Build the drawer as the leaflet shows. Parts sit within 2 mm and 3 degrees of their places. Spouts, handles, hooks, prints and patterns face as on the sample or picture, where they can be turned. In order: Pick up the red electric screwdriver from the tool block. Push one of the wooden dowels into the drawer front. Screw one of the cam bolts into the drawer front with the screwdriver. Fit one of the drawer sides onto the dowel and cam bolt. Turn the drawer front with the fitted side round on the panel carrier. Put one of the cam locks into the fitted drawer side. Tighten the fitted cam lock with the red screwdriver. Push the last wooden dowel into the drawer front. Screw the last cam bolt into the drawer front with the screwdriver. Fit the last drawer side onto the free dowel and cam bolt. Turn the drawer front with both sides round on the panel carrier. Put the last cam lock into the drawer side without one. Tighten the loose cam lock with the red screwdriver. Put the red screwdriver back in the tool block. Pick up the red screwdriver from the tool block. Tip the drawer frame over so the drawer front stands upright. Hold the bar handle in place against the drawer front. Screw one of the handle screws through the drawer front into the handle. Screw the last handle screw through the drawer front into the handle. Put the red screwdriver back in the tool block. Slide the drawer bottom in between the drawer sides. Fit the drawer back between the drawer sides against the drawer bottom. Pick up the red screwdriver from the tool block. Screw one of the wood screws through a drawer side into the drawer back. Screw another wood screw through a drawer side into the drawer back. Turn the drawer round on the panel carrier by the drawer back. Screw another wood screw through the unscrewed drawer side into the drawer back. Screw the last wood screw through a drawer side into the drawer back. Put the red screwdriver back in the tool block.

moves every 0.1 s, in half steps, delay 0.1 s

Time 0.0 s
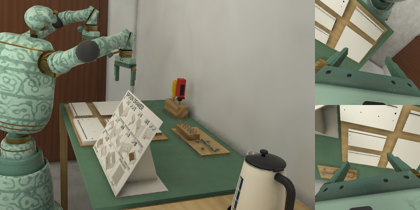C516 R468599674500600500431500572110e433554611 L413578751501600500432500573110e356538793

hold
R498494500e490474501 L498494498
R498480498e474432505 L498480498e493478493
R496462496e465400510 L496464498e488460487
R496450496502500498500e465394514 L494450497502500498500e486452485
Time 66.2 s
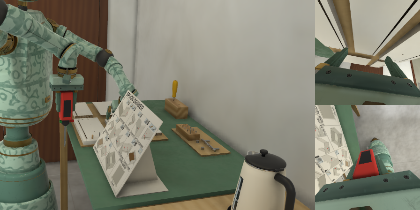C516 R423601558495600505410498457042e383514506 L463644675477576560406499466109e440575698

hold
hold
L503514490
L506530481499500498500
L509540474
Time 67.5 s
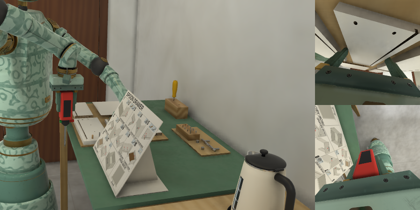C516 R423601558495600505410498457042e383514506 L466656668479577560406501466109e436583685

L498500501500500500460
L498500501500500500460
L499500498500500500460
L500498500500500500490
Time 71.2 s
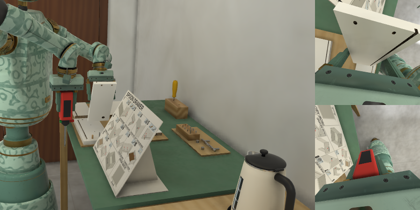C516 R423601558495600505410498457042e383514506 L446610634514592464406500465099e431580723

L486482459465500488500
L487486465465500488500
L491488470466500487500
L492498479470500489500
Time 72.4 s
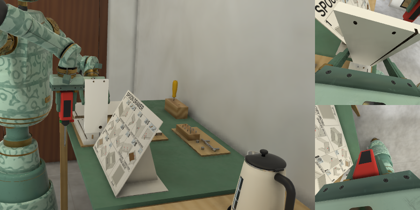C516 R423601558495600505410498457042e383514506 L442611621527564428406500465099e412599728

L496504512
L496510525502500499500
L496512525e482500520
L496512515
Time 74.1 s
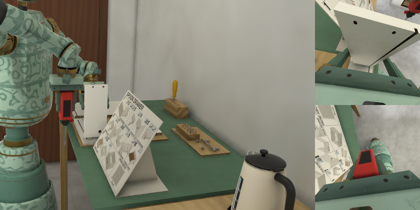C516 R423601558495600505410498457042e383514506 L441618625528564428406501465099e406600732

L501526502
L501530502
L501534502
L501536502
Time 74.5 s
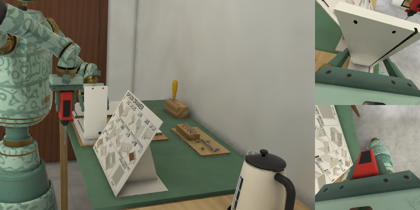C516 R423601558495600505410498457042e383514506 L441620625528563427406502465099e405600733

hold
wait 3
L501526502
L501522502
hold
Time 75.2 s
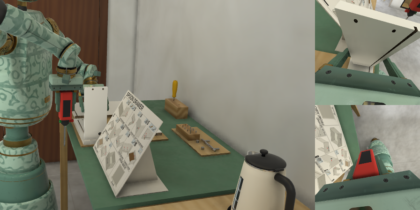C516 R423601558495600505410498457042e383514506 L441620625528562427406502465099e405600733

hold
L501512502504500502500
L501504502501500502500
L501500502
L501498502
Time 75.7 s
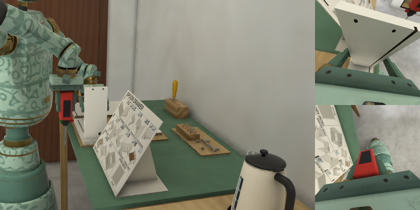C516 R423601558495600505410498457042e383514506 L441620625528562427406501465099e405600733

hold
hold
L500498500501500502510
hold
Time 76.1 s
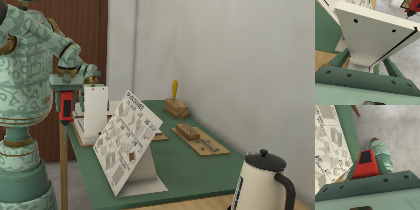C516 R423601558495600505410498457042e383514506 L441620625528562427406501465099e405600733

hold
hold
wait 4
L497502500
hold
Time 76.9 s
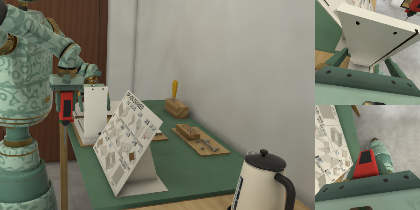C516 R423601558495600505410498457042e383514506 L441620625527562427406501465109e405600733

hold
hold
L493486515499500498500e490496514
L487472531502500499500e490484527
L483460541508500501500e505470531
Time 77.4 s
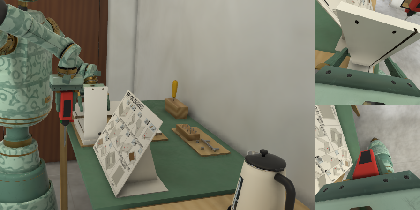C516 R423601558495600505410498457042e383514506 L440618627528562427406501465109e404599736

L484454540513500505500e524462524
L491456529523500508500
L497458517531500513500
L499456506536500514500
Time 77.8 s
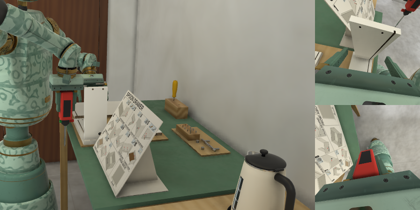C516 R423601558495600505410498457042e383514506 L437609634525572436406501465109e414590736

L498452501536502514460
L498444494536502514460
L496438488536500514460
L500440483536500514460
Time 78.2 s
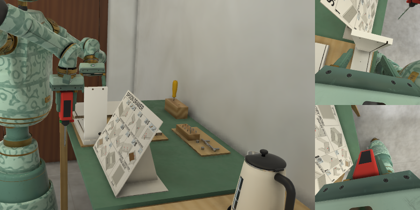C516 R423601558495600505410498457042e383514506 L437599634517588456406501465058e435573723

L502444479536500514460
L507452475535500512470
L512460475534500510500
L511468478530500511500
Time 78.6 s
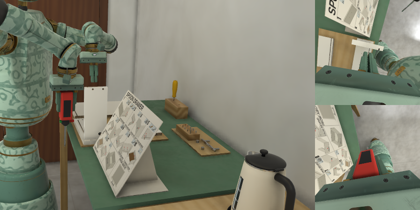C516 R423601558495600505410498457042e383514506 L438588629508598481406501465000e446551706

L509474479524500510500
L508482484517500507500
L505488489513500505500
L502492496
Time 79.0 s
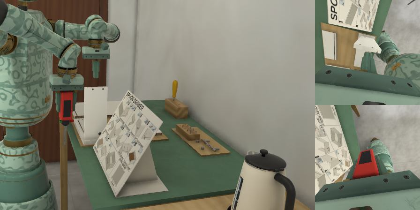C516 R423601558495600505410498457042e383514506 L441583625501600498406501465000e447540696

hold
hold
hold
hold
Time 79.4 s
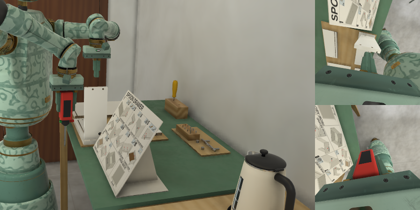C516 R423601558495600505410498457042e383514506 L441582625501600500406501465000e447540695

L500516500
L500530500
L500532500501502502500
L498526501
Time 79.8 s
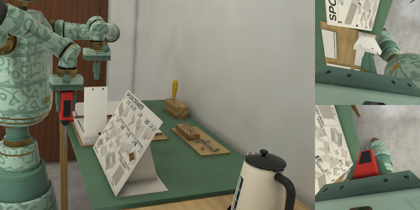C516 R423601558495600505410498457042e383514506 L441586625501600500406501465000e447543695

L498516501
hold
hold
hold
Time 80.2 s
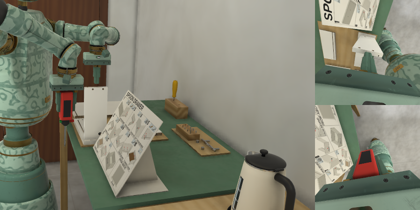C516 R423601558495600505410498457042e383514506 L441589625500600500406500466000e447546695

L500502500
L500506500
L498510501
L498510501
L498510501
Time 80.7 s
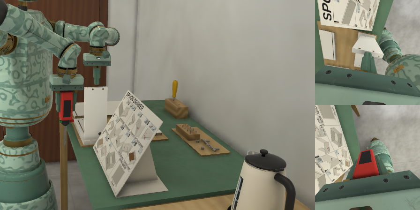C516 R423601558495600505410498457042e383514506 L441591625500600500406500466000e447547695

L497510500
L497510500
L500510500
L500512500
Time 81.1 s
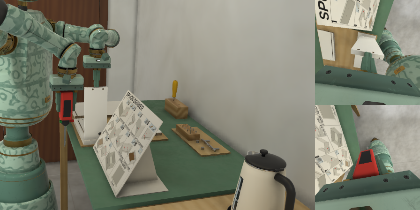C516 R423601558495600505410498457042e383514506 L441593624500600500406500466000e447549695

L498512501
L500518503e498522501
L501522502
L500528503
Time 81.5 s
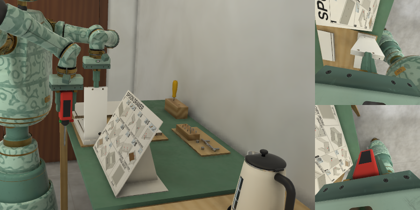C516 R423601558495600505410498457042e383514506 L441594624501600500406500466000e447550695

L500532503
L500538503
L503500500500500500500
hold
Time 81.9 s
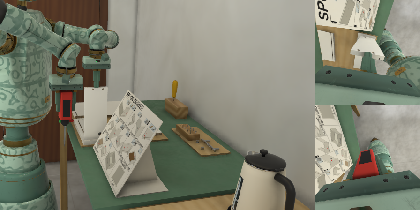C516 R423601558496600505410498457042e383514506 L441594625501600500406501466000e447550695

L502502499
hold
hold
hold
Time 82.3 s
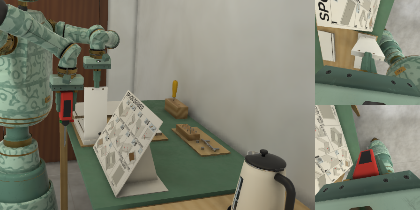C516 R423601558495600505410498457042e383514506 L441594624501600499406500466000e447550695

hold
L498502501
L498504501
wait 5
L499492498
L499480498
L499464498499494498500
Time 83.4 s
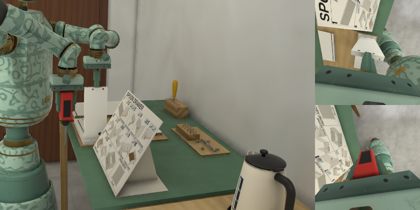C516 R423601558495600505410498457042e383514506 L441593624501600500406500466000e447550695

L498458501499488498500
L497470502500478500500
L497490502500470500500
L497500502500464500500
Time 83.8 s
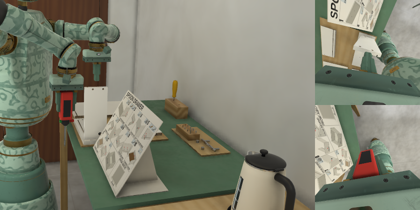C516 R423601558495600505410498457042e383514506 L441586624501600499411501455000e447543695

L497500502500462500500
L497498502500464500500
L497498502500464500500
L496498501500462500500
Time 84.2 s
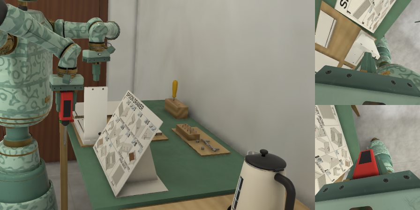C516 R423601558495600505410498457042e383514506 L441586624501600499429501430000e447538696

L496498501500462500500
L497498500500464500500
L497500500500464500500
L499500498500464500500
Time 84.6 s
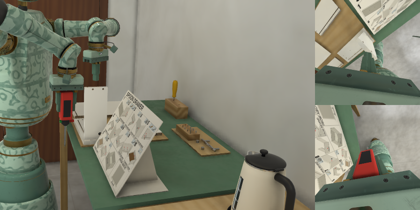C516 R423601558495600505410498457042e383514506 L440586624501600500451500413000e446534696

L499500498500462500540
L500500500500462500540
L498500501500464500532
L500502500500464500500e499494498
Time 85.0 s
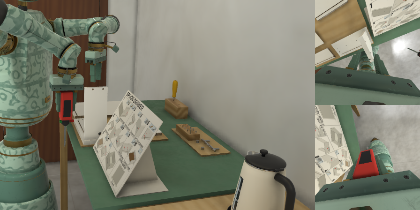C516 R423601558495600505410498457042e383514506 L440587624501600500473500404044e446531696

L500502500500464500500
L500504500500462500500
L501506502500462500500
L501508502500464500500
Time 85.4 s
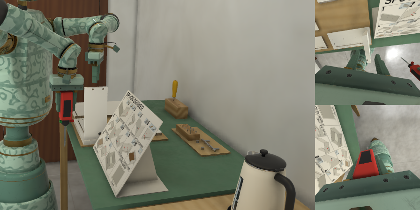C516 R423601558495600505410498457042e383514506 L440588624500600500505500400044e446529695

L502508503500466500500
L501506502500470500500
L501506502500472500500
L501506502500480500500
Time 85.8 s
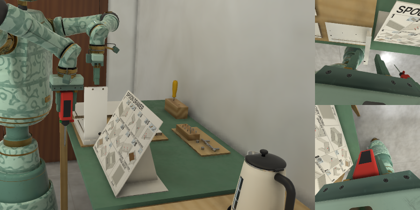C516 R423601558495600505410498457042e383514506 L441589624500600500526500403044e445528695

L501504502500486500500
hold
hold
hold
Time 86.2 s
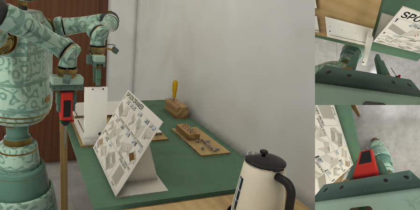C516 R423601558495600505410498457042e383514506 L441590624500600501534500406044e445527695

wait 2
L498516501497500500500
L496534501
L496544501
L497544500
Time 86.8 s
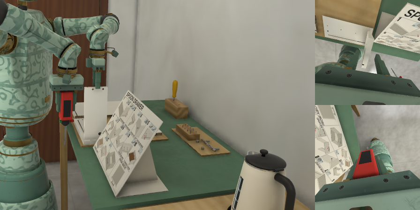C516 R423601558495600505410498457042e383514506 L441595624500600499534499406044e446530696

L497544500
L497546502
L498540501
L498530501
